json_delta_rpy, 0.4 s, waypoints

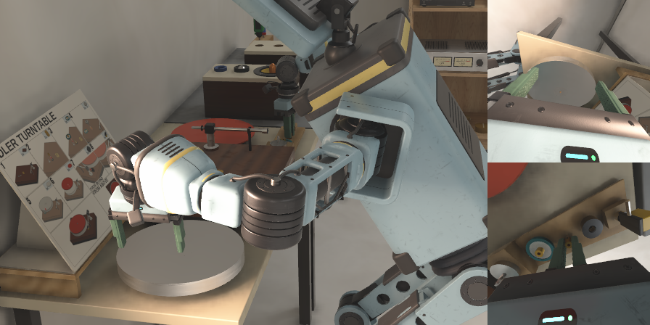R 363 -574 33, -1 0 -100, -26 -97 0, 13. L 459 397 165, 1 -22 -98, 100 2 1, 110. Base. Camera -40 1573 856, 23 -89 -39, -97 -23 -5

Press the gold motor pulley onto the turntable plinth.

{"right": {"position": {"x": 5.3, "y": 35.7, "z": 53.7}, "rotation": {"roll": 0.0, "pitch": -0.2, "yaw": 1.2}, "grip": 0.00}, "left": {"position": {"x": -1.4, "y": -5.5, "z": -51.7}, "rotation": {"roll": 0.0, "pitch": 0.2, "yaw": 0.0}, "grip": 0.82}}
